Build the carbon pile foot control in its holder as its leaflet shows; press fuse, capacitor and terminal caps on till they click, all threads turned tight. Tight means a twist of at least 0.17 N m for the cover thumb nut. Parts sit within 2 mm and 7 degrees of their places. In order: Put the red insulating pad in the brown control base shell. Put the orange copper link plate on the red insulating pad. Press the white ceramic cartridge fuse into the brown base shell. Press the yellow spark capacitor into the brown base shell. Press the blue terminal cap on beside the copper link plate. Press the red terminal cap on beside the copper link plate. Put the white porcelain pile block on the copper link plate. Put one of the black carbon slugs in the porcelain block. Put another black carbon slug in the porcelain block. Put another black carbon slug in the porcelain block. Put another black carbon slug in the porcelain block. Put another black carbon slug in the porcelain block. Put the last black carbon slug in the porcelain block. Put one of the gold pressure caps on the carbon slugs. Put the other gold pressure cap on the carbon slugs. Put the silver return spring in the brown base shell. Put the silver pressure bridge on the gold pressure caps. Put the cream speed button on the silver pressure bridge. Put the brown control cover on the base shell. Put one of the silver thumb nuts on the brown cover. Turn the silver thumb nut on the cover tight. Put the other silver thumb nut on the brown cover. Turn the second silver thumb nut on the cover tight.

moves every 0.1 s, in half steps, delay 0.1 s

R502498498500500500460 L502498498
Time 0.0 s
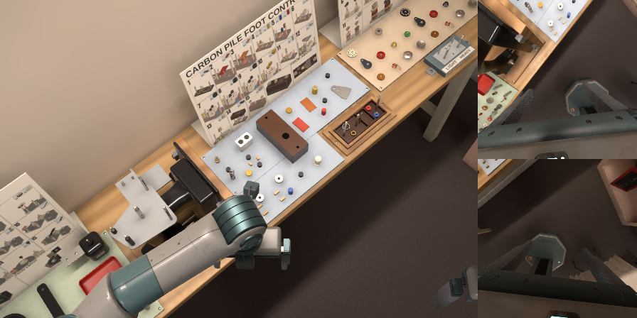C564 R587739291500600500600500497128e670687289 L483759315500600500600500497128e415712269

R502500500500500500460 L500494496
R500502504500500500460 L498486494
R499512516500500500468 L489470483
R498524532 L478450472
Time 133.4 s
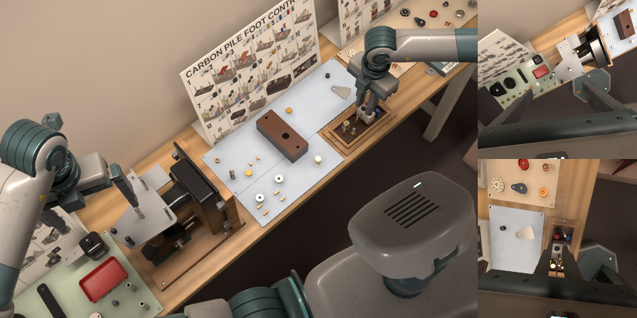C564 R559801433500600500564500423025e642730418 L415715328500600500594500534128e389688258

R500494500
R500486500500498500500
R497476508500490500500
R487466519500474500500
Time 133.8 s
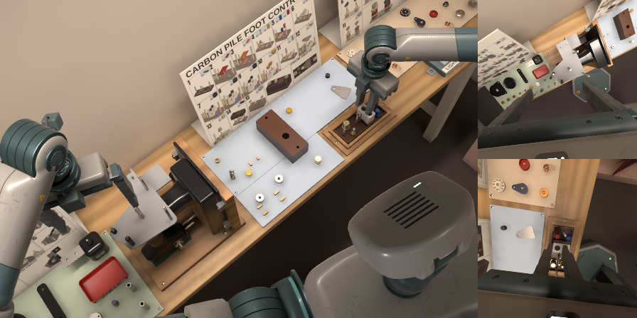C564 R558799433500600500565500424025e642729418 L415715328500600500594500534128e389688258

R475466540500452500500
R461474563500430500500
R450490582500412500500
R443506594502402500500
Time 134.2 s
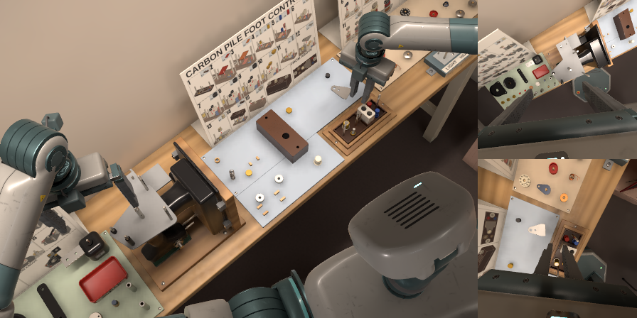C564 R554795440500600499583500445025e638727420 L415715328500600500594500534128e389688258

R439522599502398502500
R439536599502396502500
R443546594502400500500
R448548588502406500500
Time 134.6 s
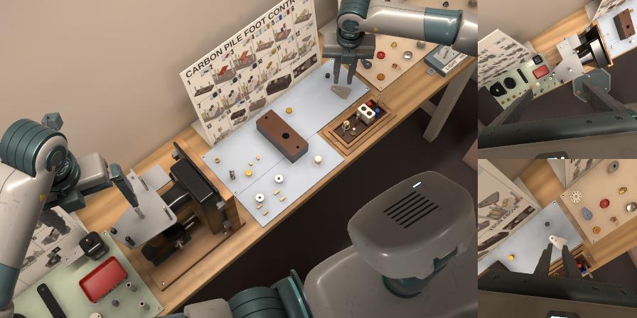C564 R544799456500600499600500498025e624728423 L415715328500600500594500534128e389688258

R459542571502422500500
R471530548502446502500
R486516525504468502500
R495506512
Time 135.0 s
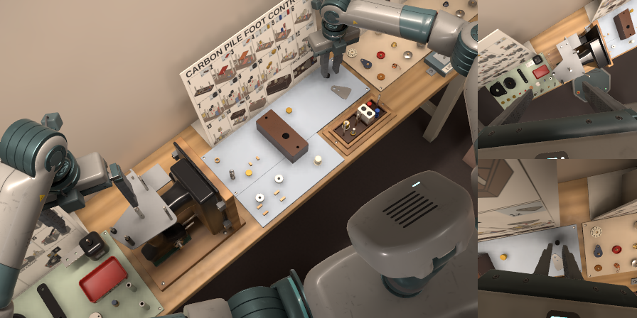C564 R537806467500600498592500538025e611731425 L415715328500600500594500534128e389688258

hold
R500500500
hold
hold
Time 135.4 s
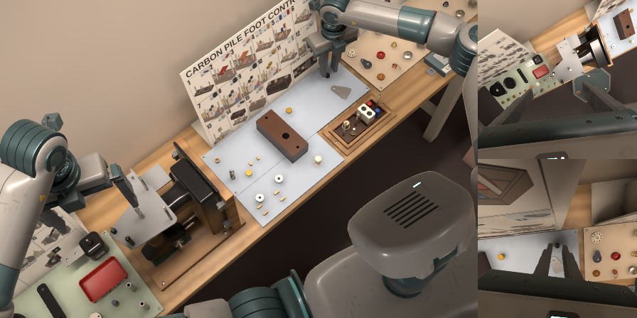C564 R537806468500600500591500542025e610732425 L415715328500600500594500534128e389688258

hold
hold
R502502500
R502506500
R502516500
